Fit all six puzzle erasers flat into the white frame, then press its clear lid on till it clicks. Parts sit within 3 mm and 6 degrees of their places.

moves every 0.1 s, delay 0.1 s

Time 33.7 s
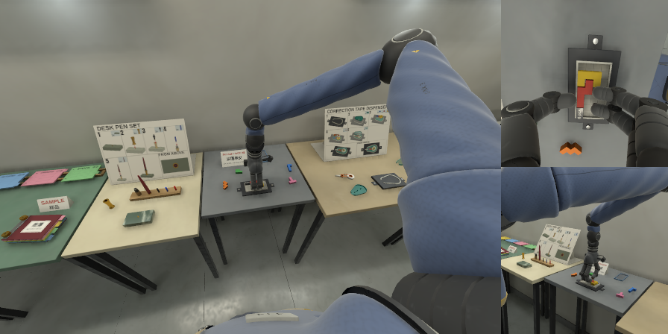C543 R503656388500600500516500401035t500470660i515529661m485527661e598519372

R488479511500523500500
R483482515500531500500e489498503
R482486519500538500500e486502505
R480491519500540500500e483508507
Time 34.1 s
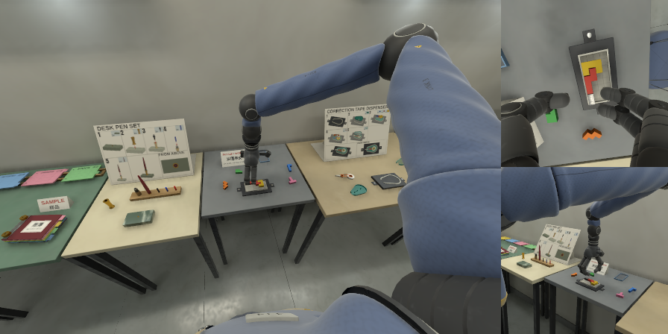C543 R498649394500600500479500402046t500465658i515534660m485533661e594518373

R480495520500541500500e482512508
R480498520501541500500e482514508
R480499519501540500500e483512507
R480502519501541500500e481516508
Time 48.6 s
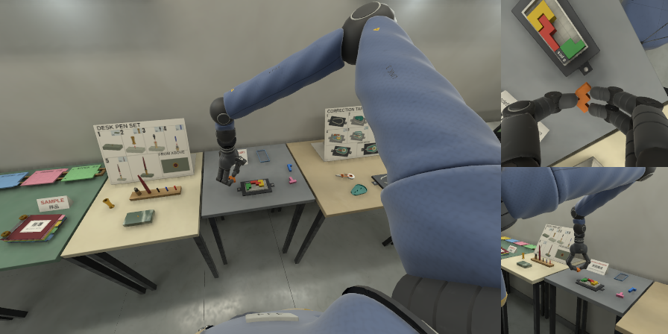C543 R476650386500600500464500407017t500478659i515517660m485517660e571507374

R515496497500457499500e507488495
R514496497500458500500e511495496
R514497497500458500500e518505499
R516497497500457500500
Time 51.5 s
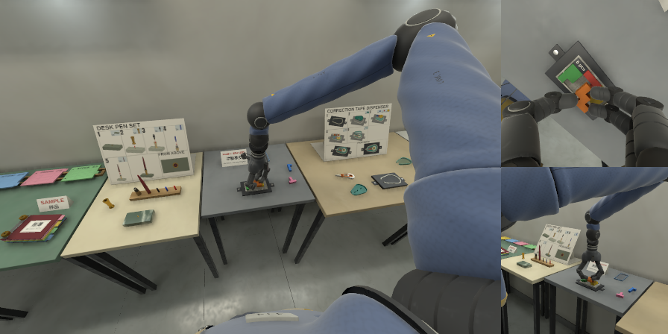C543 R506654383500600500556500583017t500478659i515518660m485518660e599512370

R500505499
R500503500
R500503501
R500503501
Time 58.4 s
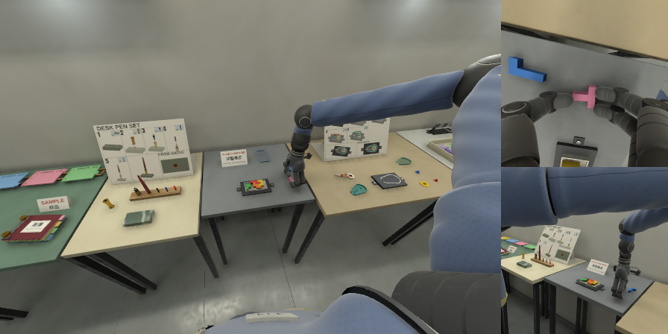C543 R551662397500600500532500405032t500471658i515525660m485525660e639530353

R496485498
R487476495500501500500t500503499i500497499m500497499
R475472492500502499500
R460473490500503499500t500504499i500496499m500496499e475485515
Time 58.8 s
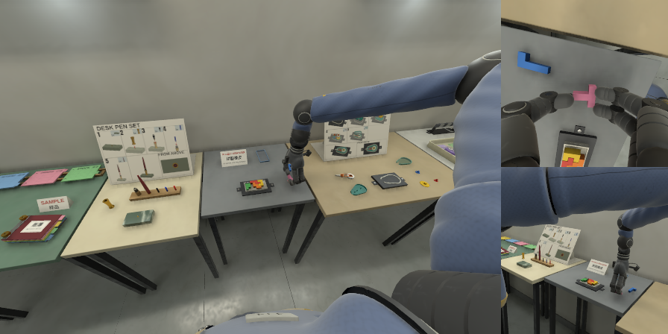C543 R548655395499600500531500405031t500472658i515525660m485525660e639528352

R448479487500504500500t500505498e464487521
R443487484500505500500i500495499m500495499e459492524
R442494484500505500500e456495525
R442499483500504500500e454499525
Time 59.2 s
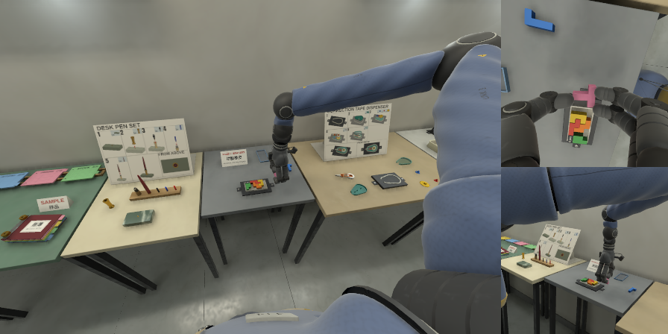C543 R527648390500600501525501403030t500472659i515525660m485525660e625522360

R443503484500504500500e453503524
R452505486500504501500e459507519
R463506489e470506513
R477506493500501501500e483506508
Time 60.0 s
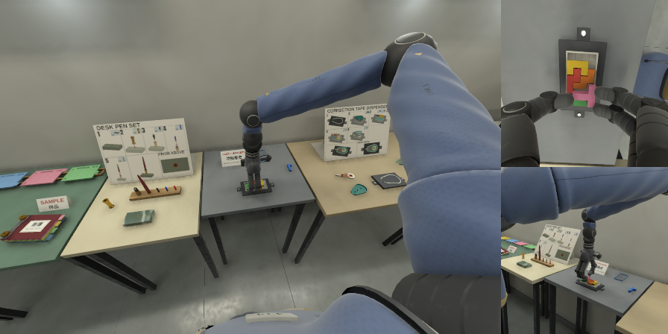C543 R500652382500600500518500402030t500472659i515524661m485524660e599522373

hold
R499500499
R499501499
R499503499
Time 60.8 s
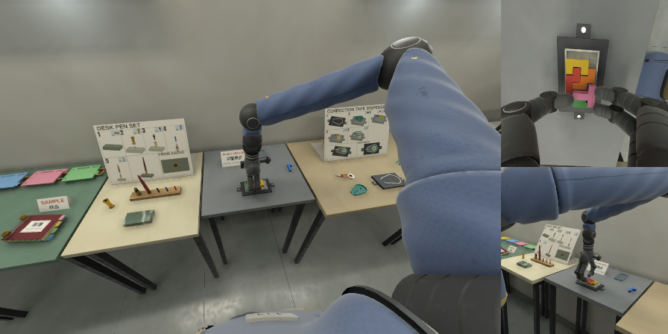C543 R500655382500600500518500402030t500472659i515524661m485524660e598525373

R499503500
R498503500
R499503500
R499504499
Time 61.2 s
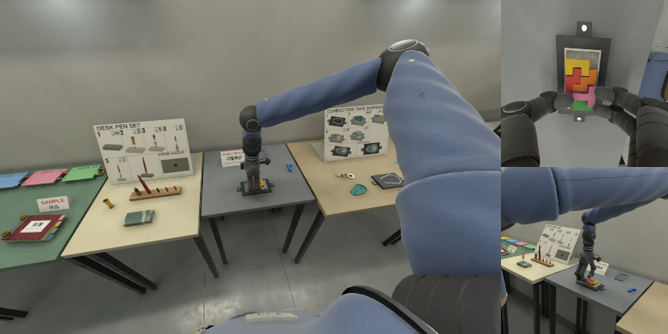C543 R499657382500600500518500402030t500472659i515525661m485525661e598526374

R499505499
R499505499
R499498499
hold
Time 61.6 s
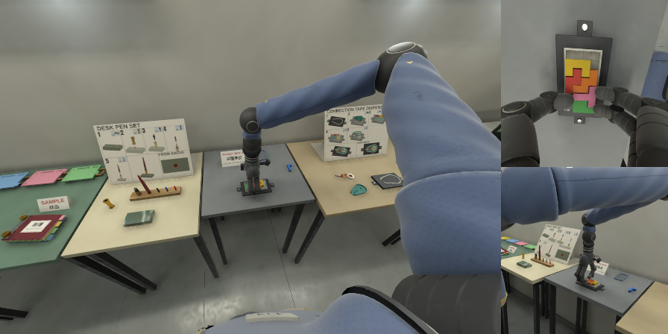C543 R499658383499600501518501402030t500472658i515525661m485525661e598527374

hold
hold
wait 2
Rt500502500i500497499m500497499
Rt500500499i500499500m500500501
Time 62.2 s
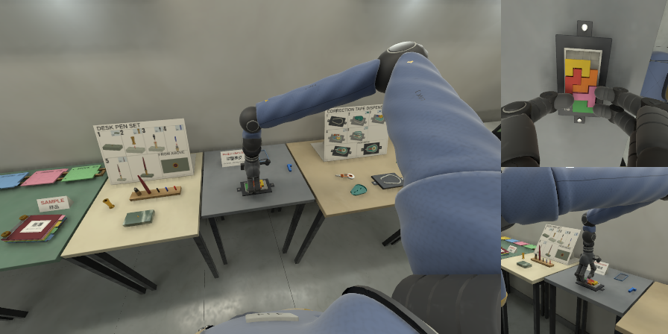C543 R499658382500600500518500402030t500472658i515525661m485525661e598527374

Rt500498500i500502500m500502500
Rt500497500i500503500m500503500
Ri500505499m500505499
hold
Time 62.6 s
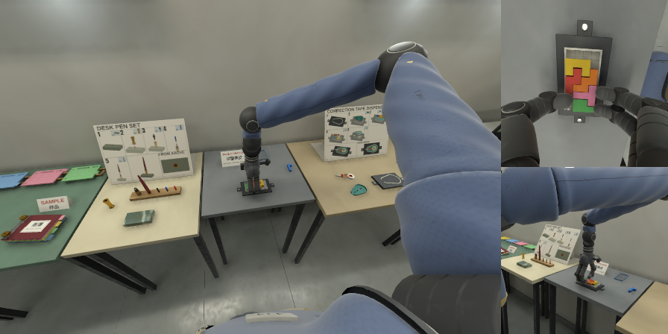C543 R499658382500600500518500402035t500470658i515527661m485527661e598527374

Ri500502500
hold
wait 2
R501492500500501499500t500506500i500494499m500495499
R504485502500504499500
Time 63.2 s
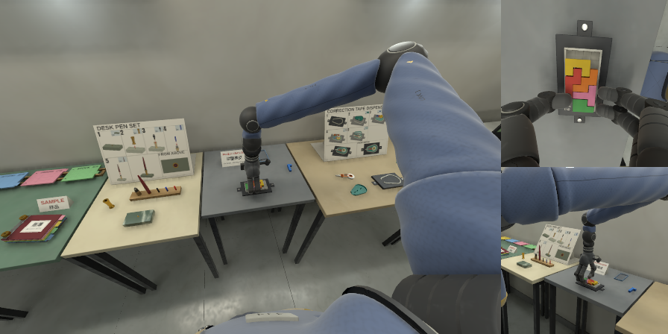C543 R499658382500600500518500402038t500469658i515529661m485530660e598527374

R511480507500511500500m500495500
R520480513500519500500t500503500i500495500m500495500
R529482520500526500500m500495500e529497488
R534486523500531500500t500502500e533498486
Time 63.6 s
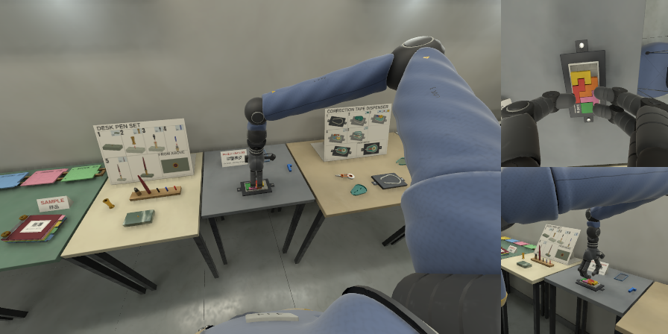C543 R506650387500600500498500400025t500475658i515523660m485523660e604524371

R536491524500534500500t500498500i500499500m500500501
R538493526500536500500t500501499i500498499m500499499
R537496526500535499500t500502500i500499500m500499500
R537497526501535499500t500502500e523507489
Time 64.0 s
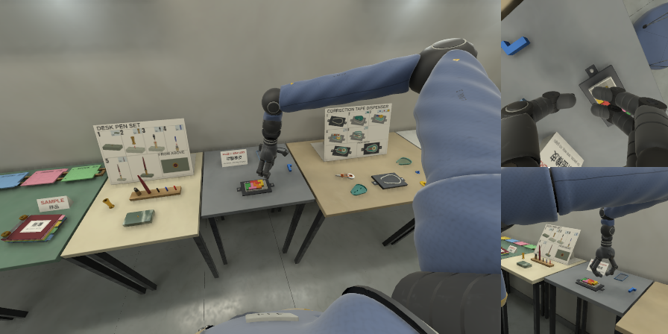C543 R521647398499600500450499414023t500476658i515520660m485521660e617525366

R536499525501534499500t500503499i500498499m500497499e523508489
R538500525501535500500t500501500i500501500m500500501e521509489
R538502526500535500500i500501500e519509490
R536504525500533500500t500500501m500501501
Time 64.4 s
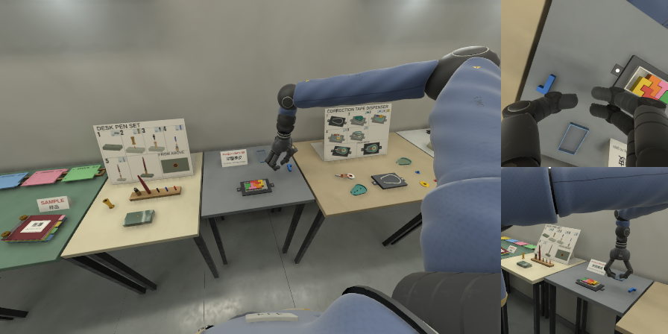C543 R539647411499600500411499455019t500478658i515520659m485520660e629528359

R529505520501528499500
R522505515501522499500
R514503510501514499500
R509503505501508500500
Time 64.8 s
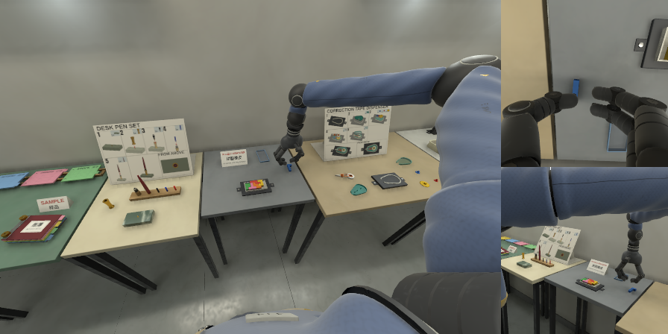C543 R549650418500600500401500485020t500478659i515521660m485520660e633531357

R503502501
R501500500500501499500
R499498499500500499500
hold
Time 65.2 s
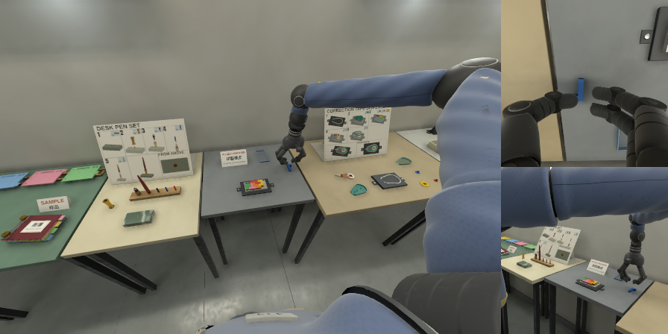C543 R550651420500600500400500490020t500478659i515521660m485520660e633533357

R500500499
R502508500500498500500
R504516501500497500500
R504521501500497500500e498510503
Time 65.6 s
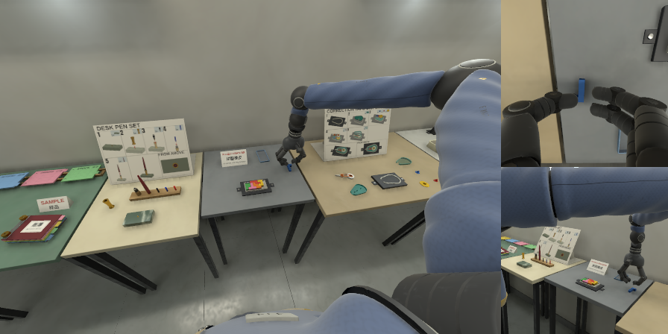C543 R552655420500600500401500488020t500478659i515521660m485520660e633535358

R501520500
R499515499
R499509498
R500503499
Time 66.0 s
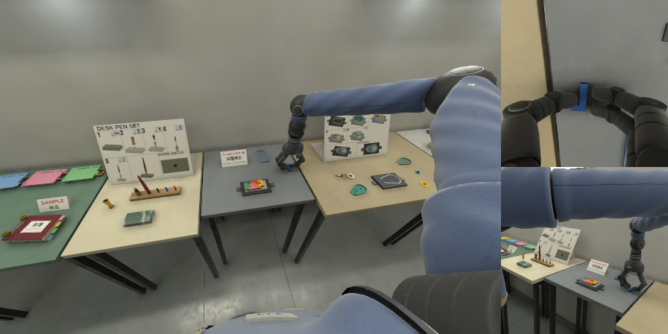C543 R552662420500600500401500487020t500478659i515521660m485520660e633537358

hold
hold
Rt500504500i500496501m500495500
Rt500505500
Rt500505500i500495500m500495500
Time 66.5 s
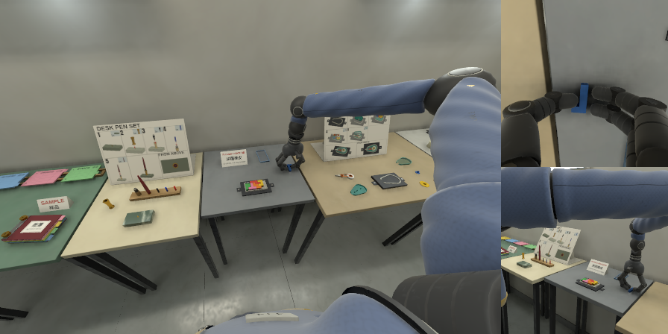C543 R552663420500600500401500487018t500479659i515520660m485519660e633538358

Rt500504500i500495500m500494500
Rt500503500i500495500m500495500
Rt500503500i500495500m500494500
Rt500500499i500499499m500499499
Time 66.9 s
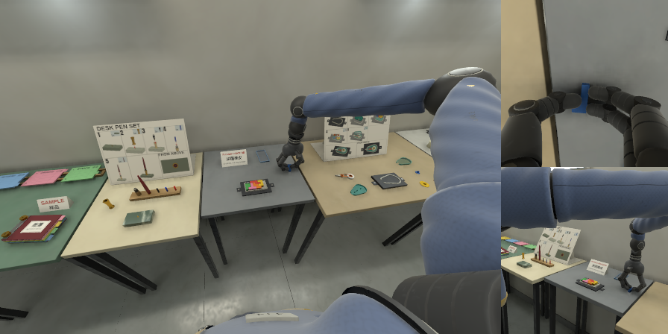C543 R552662420500600500401500487007t500484659i515515661m485513661e633538358

Rt500502498i500498498m500498498
hold
Rt500504498i500497499m500497498
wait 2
R498492498500498500500
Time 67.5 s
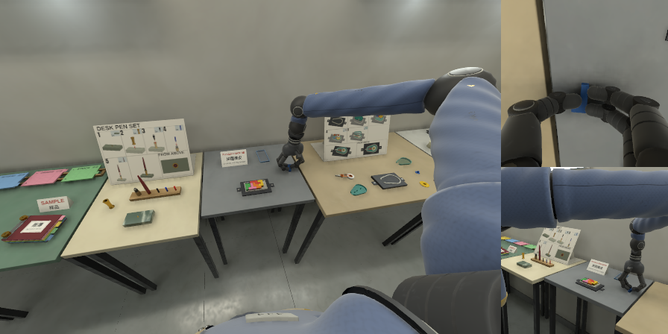C543 R552662420500600500401500487006t500484658i515513660m485512660e633538358

R497485497500495500500
R494479494501487500500
R490478491500477500500t500504498i500498499m500496499e498485499
R486480488500468500500
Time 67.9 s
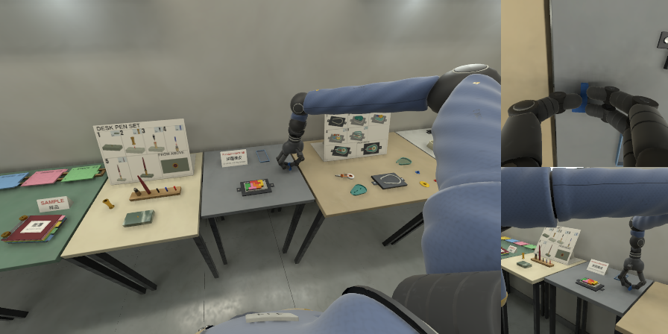C543 R551656419500600501404500473005t500484658i515512660m485512660e633533357

R483483486500462500500
R482487485500460500500t500505498i500497499m500495498
R482490485499459500500e491489504
R483492485499459500500e490488504
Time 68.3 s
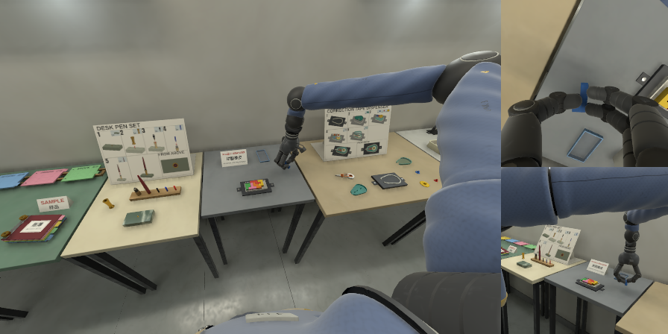C543 R545651414500600501427500432005t500485659i515512660m485512661e632529358

R483493485500459500500e492490503
R483495485500459500500e491493504
R483496484500459500500e491493504
R483497485500459500500e490492504
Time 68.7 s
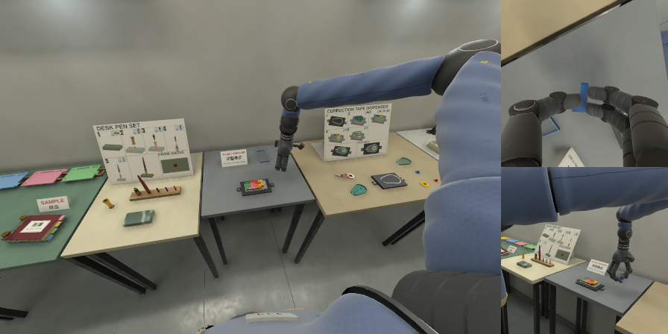C543 R537649407500600500486500401005t500485659i515512660m485512661e626523360

R482497485500459500500
R483498485500459500500
R483499484499458500500
R483500485499459500500e489494505
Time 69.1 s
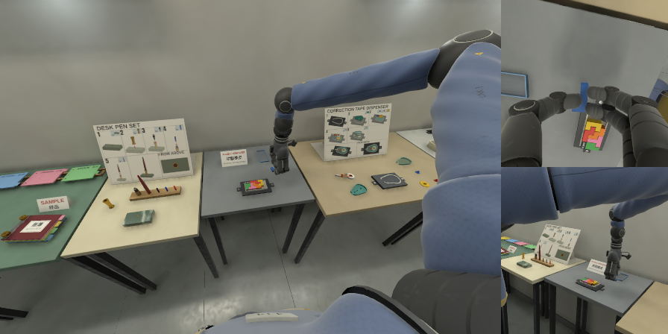C543 R530648401500600500545500411005t500485659i515512660m485512661e622520362

R482500485500459500500e487492505
R483500485500459500500e487493505
R483501484500458500500e488494505
R483503484500459501500e487496505
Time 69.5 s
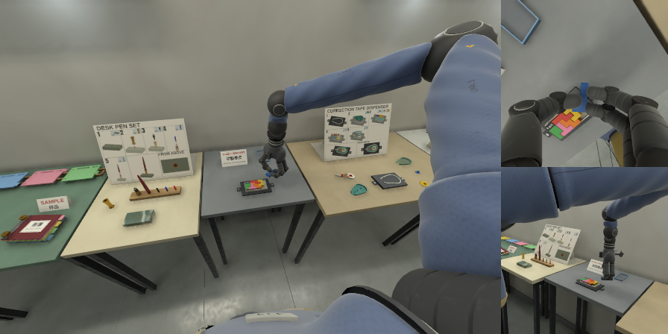C543 R524649396500600500584500446005t500485659i515512660m485512661e617517363

R483504485500461500500
R486503488500466500500
R489503490500473500500
R493503493500483501500
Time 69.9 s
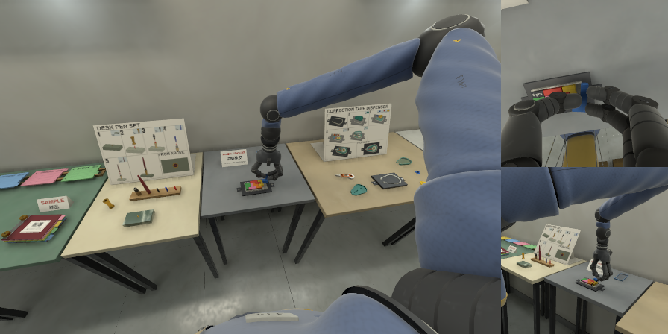C543 R518651390500600500600500500005t500485659i515512660m485512661e611514366

R495503495500490500500
R498502497500495500500
hold
hold
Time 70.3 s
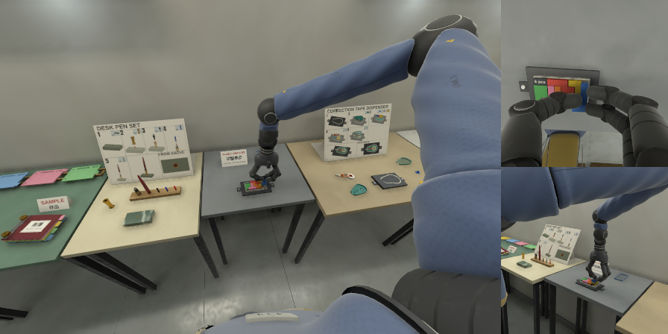C543 R516652388500600500598500518005t500485659i515512660m485512661e609515367

R499498499
hold
R500501498
R501503497
R502504497
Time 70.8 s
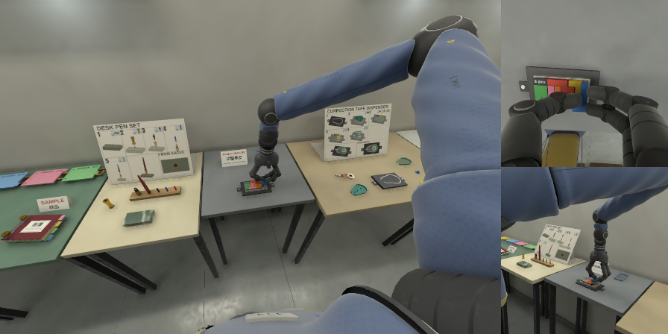C543 R516653388500600500598500518005t500485659i515512660m485512661e610516367

R502504498
R501504498
R499504499
R498503500t500506496
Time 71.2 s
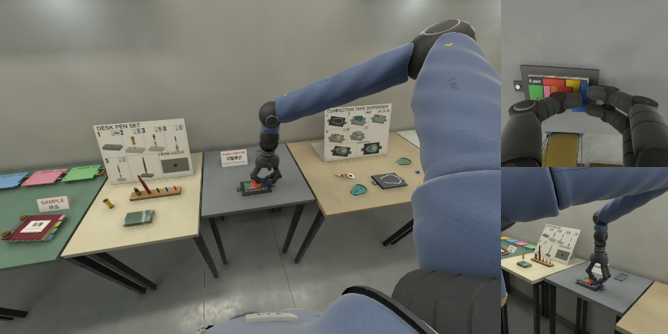C543 R517655387500600500598500518005t500485659i515512660m485512661e610517367

R498503500
R498503499
R499503499
R499504499e496503502
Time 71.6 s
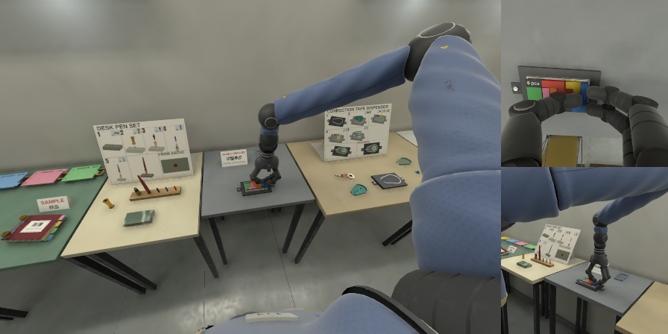C543 R516657387500600500598500518005t500485659i515512660m485512661e609518368

R499505499
R499498499
R500497499t500504499m500493496
hold
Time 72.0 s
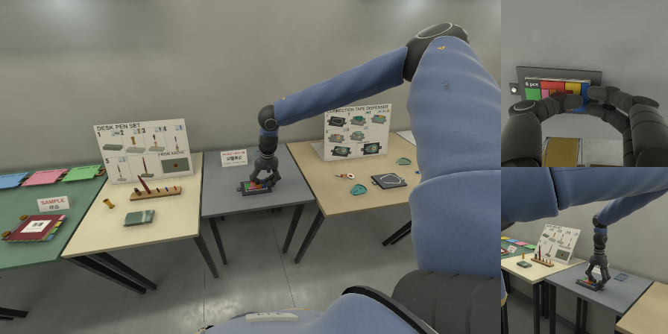C543 R516658388500600500598500518005t500486658i515513661m485513662e609518368

hold
hold
hold
hold
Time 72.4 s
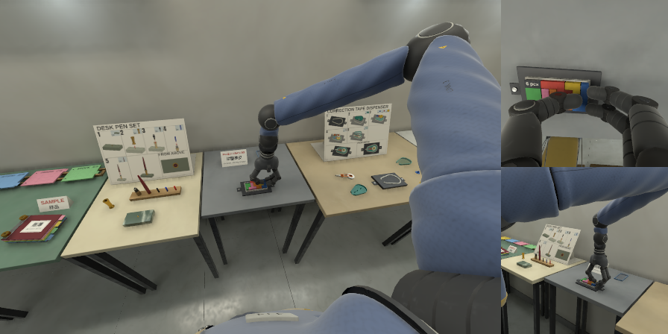C543 R516658388500600500598500518005t500485658i515513661m485512661e609518368

Rt500503498i500498498m500495497
Rt500501499i500499499m500499499
Rt500499500i500501500m500501500
Rt500498500i500503500m500503500
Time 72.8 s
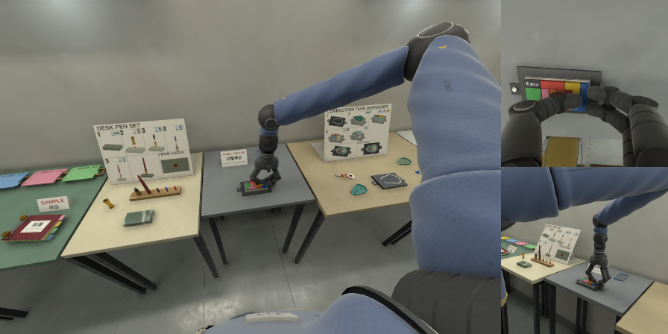C543 R516658388500600500598500518005t500485658i515513660m485512661e609518368

Rt500496500i500504500m500504500
Ri500504500m500504500
hold
hold
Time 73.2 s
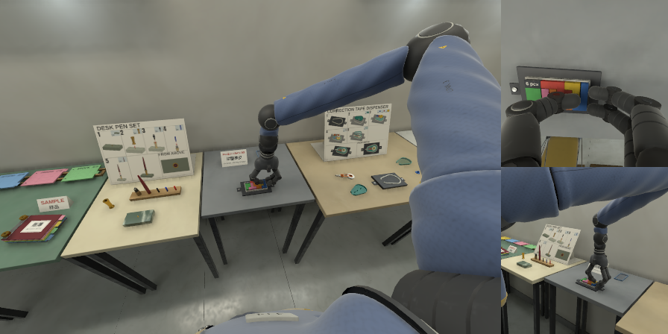C543 R516658388500600500598500518012t500482658i515516660m485516661e609518368

Rm500502500
Rt500501500m500501499
Rm500500499
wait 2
R499492501t500495501i500505500m500505500
R499485505t500486501i500513500m500513500
